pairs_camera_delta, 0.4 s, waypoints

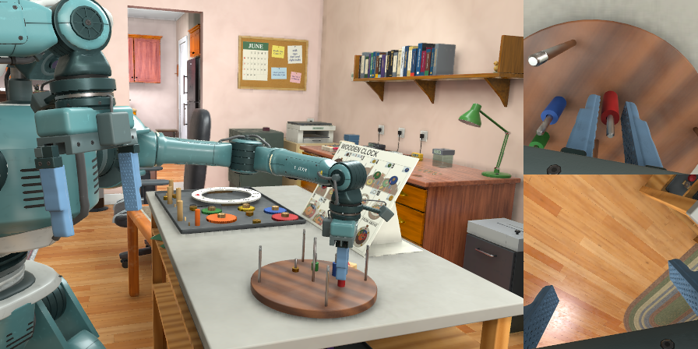R -188 44 534, 9 99 13, 35 -16 92, 110. L 172 208 980, -2 98 18, -28 17 -95, 23. Base. Camera 424, 3 -98 -17

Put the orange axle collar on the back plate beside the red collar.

R: position x=+0 y=+0 z=+0 | L: position x=+0 y=-41 z=-5 rotation rx=-0.4 ry=+0.4 rz=+0.4 | base forward=+0 left=+0 turn_left=+0.0
